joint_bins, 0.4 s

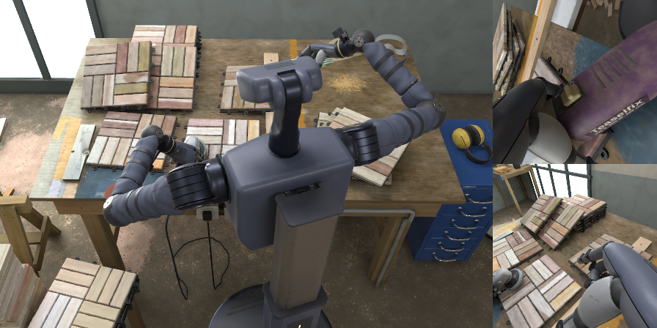R joints 47 70 -30 104 105 -63 28, 521 -271 368, -12 66 -74, 98 17 0, 71, tips 15 -12 123, 15 104 124, 6 44 75, -10 40 66, -21 39 60. L joints 32 38 -42 89 80 -75 -106, 506 165 49, 39 -12 -91, 56 82 13, 66, tips 15 9 124, 21 -78 125, 4 -67 126, -12 -73 122, -28 -102 104. Torso joints 766. Base. Camera -664 339 1380, 63 -22 -75, -32 -95 1

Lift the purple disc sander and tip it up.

128 128 128 128 128 128 128 189 128 128 128 128 128 128 128 128 128 128 128 128 128 128 128 128 128 128 128 128 128 128 29 129 96 128 128 143 125 128 135 125 128 133 127 128 129 129 128 128 128 128
